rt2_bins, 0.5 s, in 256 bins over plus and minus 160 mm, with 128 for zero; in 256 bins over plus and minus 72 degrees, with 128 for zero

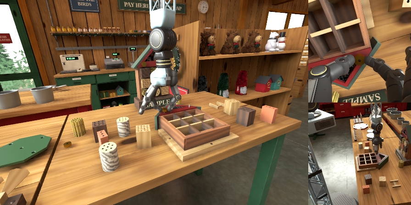R 580 -120 93, 0 0 -100, 79 61 0, 19, tips 0 -23 176, 30 104 172, 0 20 178, -30 96 176. Base. Camera 272 388 325, 55 -77 -33, -82 -57 -5

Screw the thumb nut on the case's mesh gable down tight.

0 128 128 128 128 128 29 248 128 128 128 128 127 129 128 128 128 128 127 128 128 128 128
